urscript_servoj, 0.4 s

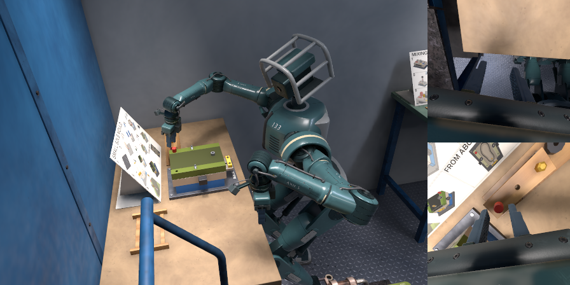R joints 105 31 -100 79 -87 88 -106, 568 -184 913, 16 -8 -98, -45 -89 0, 34. L joints 62 105 -34 125 113 -109 23, 255 416 984, 0 0 -100, -8 -100 0, 42. Torso joints 267. Base. Camera 405 1221 1818, -2 -83 -55, -99 8 -8
servoj([1.8306, 0.5439, -1.7381, 1.3799, -1.5166, 1.5359, -1.8579]) # right
rq_move(176) # right
servoj([1.0845, 1.8259, -0.5975, 2.1842, 1.9785, -1.9006, 0.4061]) # left
rq_move(157) # left
set_torso([0.267])
set_base([0.000, 0.000, 0.0000])

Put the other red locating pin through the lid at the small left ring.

servoj([1.7965, 0.5465, -1.7741, 1.4002, -1.5366, 1.4756, -1.8461]) # right
rq_move(183) # right
servoj([1.0843, 1.8249, -0.5960, 2.1831, 1.9791, -1.9025, 0.4062]) # left
set_base([0.000, 0.000, 0.0003])
